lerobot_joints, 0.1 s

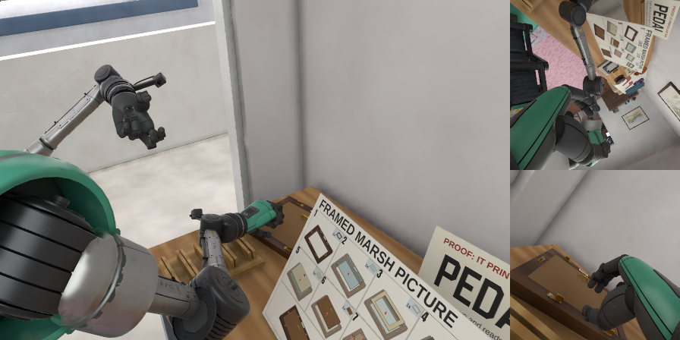R joints 38 14 -57 63 -38 -56 91, 650 -130 61, 55 -20 -81, 78 -24 58, 27, tips 15 24 124, 23 66 125, 6 66 125, -10 40 64, -21 39 58. L joints 52 21 -30 85 120 -98 122, 414 -17 444, -45 -81 38, 21 32 93, 51, tips 15 -14 124, 24 -79 125, 6 -80 125, -10 -41 66, -22 -39 60. Torso joints 385. Base. Camera -153 -583 714, 76 46 -46, 48 -87 -8
{"right_j1.pos": 37.6, "right_j2.pos": 13.7, "right_j3.pos": -56.7, "right_j4.pos": 63.4, "right_j5.pos": -38.5, "right_j6.pos": -56.3, "right_j7.pos": 90.8, "right_grip.pos": 28, "right_thumb_x.pos": 14.7, "right_thumb_y.pos": 24.0, "right_thumb_z.pos": 124.1, "right_index_x.pos": 23.5, "right_index_y.pos": 66.4, "right_index_z.pos": 125.2, "right_middle_x.pos": 6.1, "right_middle_y.pos": 66.3, "right_middle_z.pos": 125.2, "right_ring_x.pos": -10.0, "right_ring_y.pos": 40.0, "right_ring_z.pos": 64.1, "right_little_x.pos": -20.9, "right_little_y.pos": 38.7, "right_little_z.pos": 57.9, "left_j1.pos": 52.4, "left_j2.pos": 20.6, "left_j3.pos": -29.6, "left_j4.pos": 85.1, "left_j5.pos": 119.9, "left_j6.pos": -97.6, "left_j7.pos": 122.0, "left_grip.pos": 53, "left_thumb_x.pos": 14.7, "left_thumb_y.pos": -13.9, "left_thumb_z.pos": 124.1, "left_index_x.pos": 23.5, "left_index_y.pos": -79.3, "left_index_z.pos": 125.0, "left_middle_x.pos": 6.4, "left_middle_y.pos": -79.6, "left_middle_z.pos": 125.2, "left_ring_x.pos": -10.2, "left_ring_y.pos": -40.6, "left_ring_z.pos": 65.5, "left_little_x.pos": -21.6, "left_little_y.pos": -38.7, "left_little_z.pos": 59.9, "t1.pos": 385.2, "forward.pos": 0.0, "left.pos": 0.0, "turn_left.pos": 0.0}

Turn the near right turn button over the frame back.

{"right_j1.pos": 36.8, "right_j2.pos": 15.2, "right_j3.pos": -55.8, "right_j4.pos": 68.7, "right_j5.pos": -36.8, "right_j6.pos": -58.8, "right_j7.pos": 87.5, "right_grip.pos": 26, "right_thumb_x.pos": 14.7, "right_thumb_y.pos": 26.7, "right_thumb_z.pos": 124.7, "right_index_x.pos": 23.4, "right_index_y.pos": 67.1, "right_index_z.pos": 125.3, "right_middle_x.pos": 6.0, "right_middle_y.pos": 67.0, "right_middle_z.pos": 125.2, "right_ring_x.pos": -10.0, "right_ring_y.pos": 40.1, "right_ring_z.pos": 65.8, "right_little_x.pos": -20.9, "right_little_y.pos": 38.8, "right_little_z.pos": 59.4, "left_j1.pos": 52.4, "left_j2.pos": 20.6, "left_j3.pos": -29.6, "left_j4.pos": 85.0, "left_j5.pos": 119.8, "left_j6.pos": -97.6, "left_j7.pos": 122.0, "left_grip.pos": 53, "left_thumb_x.pos": 14.8, "left_thumb_y.pos": -14.0, "left_thumb_z.pos": 124.1, "left_index_x.pos": 23.9, "left_index_y.pos": -80.1, "left_index_z.pos": 125.3, "left_middle_x.pos": 6.0, "left_middle_y.pos": -80.0, "left_middle_z.pos": 125.2, "left_ring_x.pos": -10.3, "left_ring_y.pos": -40.6, "left_ring_z.pos": 65.0, "left_little_x.pos": -21.3, "left_little_y.pos": -38.7, "left_little_z.pos": 60.0, "t1.pos": 385.2, "forward.pos": 0.0, "left.pos": 0.2, "turn_left.pos": 0.0}
